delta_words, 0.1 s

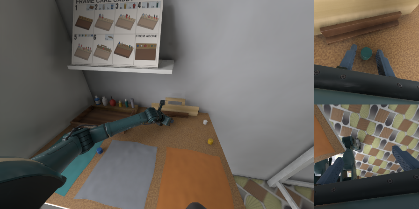R 405 294 17, -1 100 0, 95 1 -31, 110. L 75 455 520, 50 64 58, 76 1 -66, 44. Base. Head 18 33. Camera 474, 0 55 84, 100 0 0

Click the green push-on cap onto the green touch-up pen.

L close 40
